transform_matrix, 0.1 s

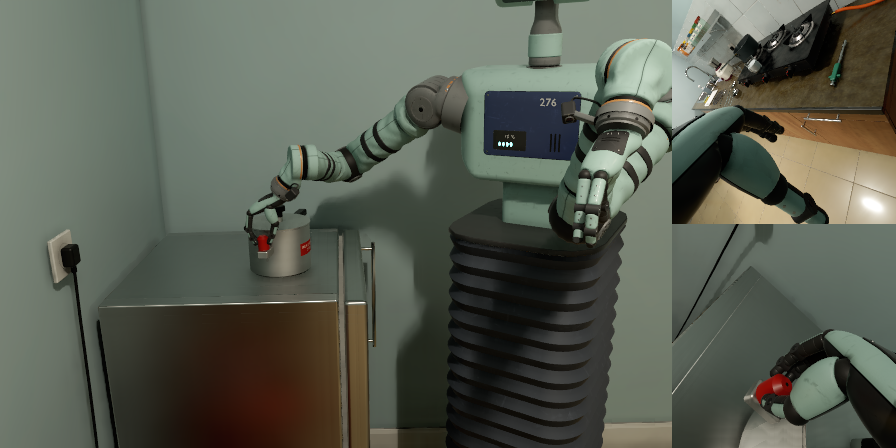R 322 -511 954, 0 0 -100, 36 -93 0, 18, tips 13 24 104, 20 54 105, 4 56 105. L 528 224 1144, 0 0 -100, -100 0 0, 81, tips 13 10 103, 18 -89 104, 3 -90 105. Base. Camera 1267 374 1349, -78 -56 -27, -58 82 -3
right matrix: 0.931 0.364 0.002 0.322 0.364 -0.931 -0.002 -0.511 0.001 0.003 -1.000 0.954; gripper: 0.018; thumb: 0.013 0.024 0.104; index: 0.020 0.054 0.105; middle: 0.004 0.056 0.105
left matrix: 0.000 -1.000 -0.004 0.528 -1.000 0.000 0.001 0.224 -0.001 0.004 -1.000 1.144; gripper: 0.081; thumb: 0.013 0.010 0.103; index: 0.018 -0.089 0.104; middle: 0.003 -0.090 0.105
base: 0.000 0.000 0.000

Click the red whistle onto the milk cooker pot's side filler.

right matrix: 0.931 0.364 0.001 0.322 0.364 -0.931 -0.002 -0.511 0.000 0.002 -1.000 0.952; gripper: 0.003; thumb: 0.015 0.043 0.097; index: 0.018 0.043 0.102; middle: 0.005 0.046 0.101
left matrix: 0.001 -1.000 -0.004 0.529 -1.000 -0.001 0.001 0.224 -0.001 0.004 -1.000 1.144
